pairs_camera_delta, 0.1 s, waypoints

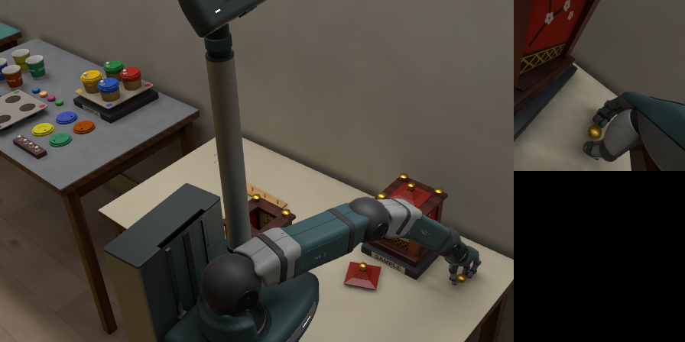R 570 295 1817, 6 81 58, 81 -38 44, 36, tips 15 21 124, 24 72 125, 6 72 125. Base. Camera 1361, -7 -81 -59

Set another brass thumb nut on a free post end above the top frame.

position x=+0 y=+1 z=+0 rotation rx=+0.4 ry=+0.1 rz=-0.2 grip=-3 thumb thumb_x=+0 thumb_y=+3 thumb_z=+0 index index_x=+0 index_y=-3 index_z=+0 middle middle_x=+0 middle_y=-3 middle_z=+0 | base forward=+0 left=+0 turn_left=+0.0
